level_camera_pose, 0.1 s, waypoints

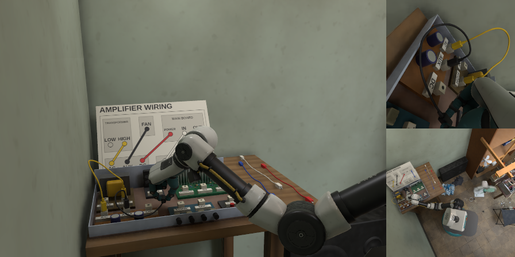R -94 399 864, -3 92 40, -100 -2 -1, 1, tips 15 35 124, 16 58 124, 7 44 64, -10 41 57, -21 41 52. Base. Camera 440, -1 22 98, 100 2 0
R476600466497592540400498499001t500500500i500500500m500500500r500500500l500500500 B500500500

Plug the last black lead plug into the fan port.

R476594468491595530402487513001t502511496i502489496
